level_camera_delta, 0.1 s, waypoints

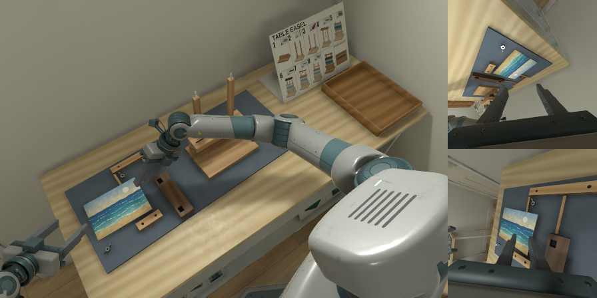R -284 963 530, -56 77 -32, 59 64 49, 32. L -439 865 329, 13 62 77, -99 1 16, 77. Base. Camera 1061, -1 82 57, 100 1 0

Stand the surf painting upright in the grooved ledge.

R491524495491505497500 L500500500 B500500501
